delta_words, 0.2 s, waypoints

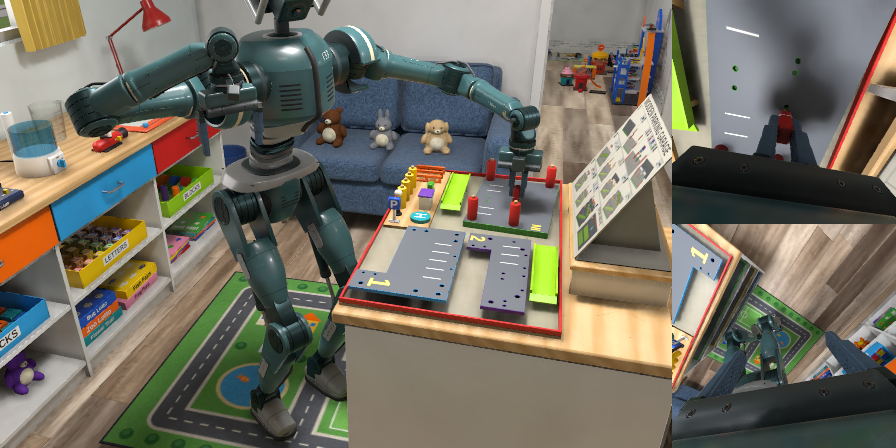R -235 453 1264, -1 100 0, -85 -1 -52, 110. L 475 725 1567, 0 100 0, 92 0 -39, 17. Base. Camera 800, -1 46 89, 100 3 0

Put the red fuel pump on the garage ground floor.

R away 1 tipaway 0 L right 2 down 6 close 17
